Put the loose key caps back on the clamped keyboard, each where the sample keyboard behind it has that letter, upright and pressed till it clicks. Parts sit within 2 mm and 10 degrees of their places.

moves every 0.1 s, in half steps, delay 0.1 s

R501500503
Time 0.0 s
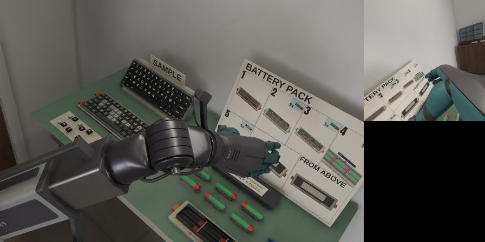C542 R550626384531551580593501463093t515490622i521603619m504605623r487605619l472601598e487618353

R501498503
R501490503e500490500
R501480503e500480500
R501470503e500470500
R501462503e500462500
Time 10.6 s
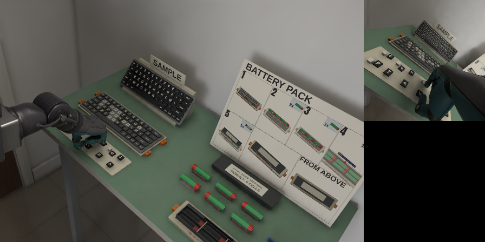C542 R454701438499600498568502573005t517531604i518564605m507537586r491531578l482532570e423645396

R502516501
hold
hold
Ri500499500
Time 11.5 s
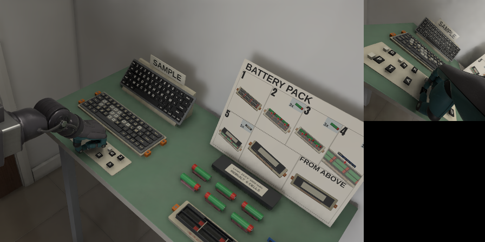C542 R454704438499600498568502573000t517535605i519560604m507537586r491531578l482532570e423648396

Rt500501498i500498499m500498497r500499496l501500497
R503500499m500498496l502499496
R503496499t501504498i501497499m500498496r500499496
R500488500m500498496r500499496l501499496
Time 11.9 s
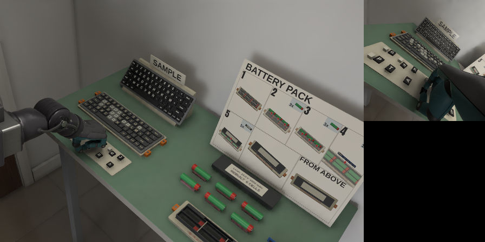C542 R454704437499600498568502573000t517535604i519559604m507535583r491531575l482531567e423648396

R501478503m500498496r500499496l501500497
R507478517502500501500i500496498m500499496r500499496l501500497
R515486541m500499497r500499496l501500498
R523490567503500503500
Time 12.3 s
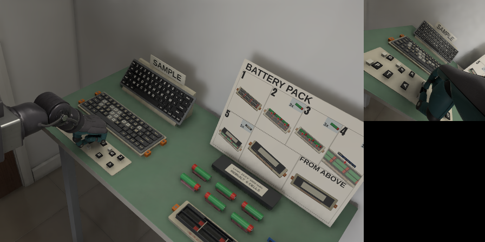C542 R454700440499600499568501573000t518535604i519560605m507533578r491529571l483531563e423645397

R528492588505500504500m500500497r500500497
R532498596505500504500
R531504598505500504500
R528508584
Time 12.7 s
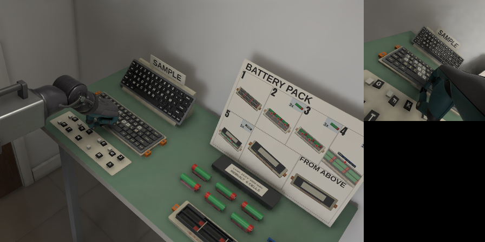C542 R460699460496600501568502573000t518535604i519560605m507533576r492529570l483531562e430644413

R521508562504500501500
R511506536
hold
R502500501
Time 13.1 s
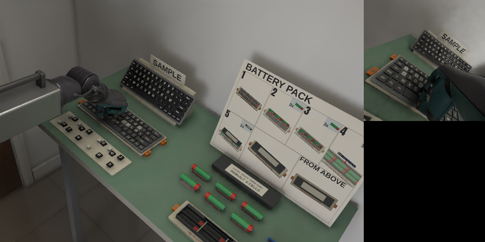C542 R463700471495600503568501573000t518535604i519560605m507533575r492529569l483531562e436646426

R503500499502500501500
hold
hold
R503510499
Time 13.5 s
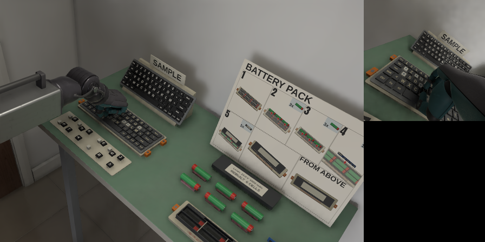C542 R463700471495600504568501573000t518535604i519560605m507533575r492529569l483531562e436646426

R503516497t499502498r500500497l501501500
R501512496500502500500
Rt500503499i501496498
R502500501i500497499
